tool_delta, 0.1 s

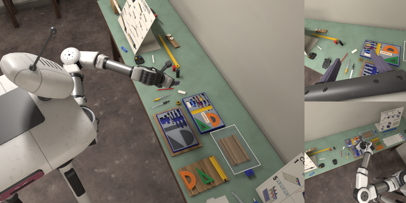R 75 1119 1048, 48 66 58, 76 1 -65, 80. Base. Camera 2186, -1 78 63, 100 1 0

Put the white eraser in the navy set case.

R500493508486500512500
